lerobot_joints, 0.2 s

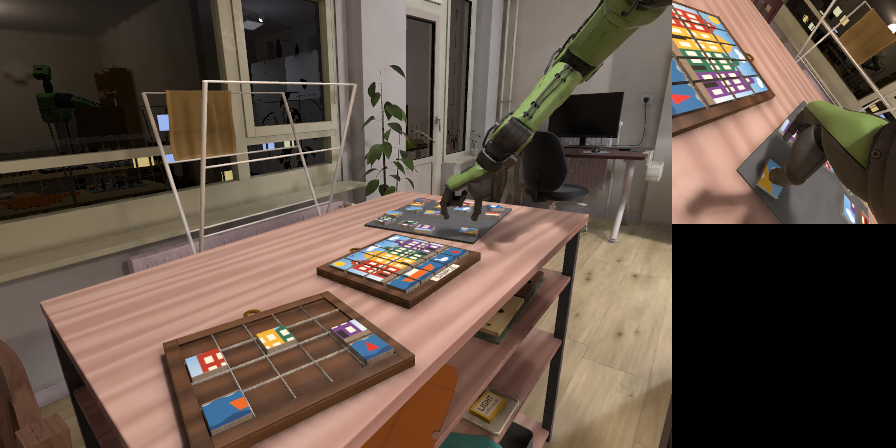R joints -48 67 120 -52 82, 287 -431 65, -5 -12 -99, 91 -42 0, 33, tips 14 14 124, 15 81 125, 7 44 74, -10 41 66. Torso joints 853. Base. Camera 641 483 335, -4 -96 -29, -100 5 -5
{"j1.pos": -48.4, "j2.pos": 66.9, "j3.pos": 119.8, "j4.pos": -52.4, "j5.pos": 81.7, "grip.pos": 35, "thumb_x.pos": 14.4, "thumb_y.pos": 13.7, "thumb_z.pos": 124.3, "index_x.pos": 14.9, "index_y.pos": 80.6, "index_z.pos": 125.3, "middle_x.pos": 6.6, "middle_y.pos": 43.5, "middle_z.pos": 73.8, "ring_x.pos": -9.9, "ring_y.pos": 40.6, "ring_z.pos": 65.5, "t1.pos": 852.6, "forward.pos": 0.0, "left.pos": 0.0, "turn_left.pos": 0.0}

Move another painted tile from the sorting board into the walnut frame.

{"j1.pos": -47.8, "j2.pos": 66.4, "j3.pos": 119.8, "j4.pos": -52.6, "j5.pos": 80.9, "grip.pos": 35, "thumb_x.pos": 14.4, "thumb_y.pos": 13.6, "thumb_z.pos": 124.3, "index_x.pos": 14.9, "index_y.pos": 80.4, "index_z.pos": 125.3, "middle_x.pos": 6.6, "middle_y.pos": 43.4, "middle_z.pos": 73.2, "ring_x.pos": -9.9, "ring_y.pos": 40.4, "ring_z.pos": 65.0, "t1.pos": 852.6, "forward.pos": 0.0, "left.pos": 0.0, "turn_left.pos": -3.6}
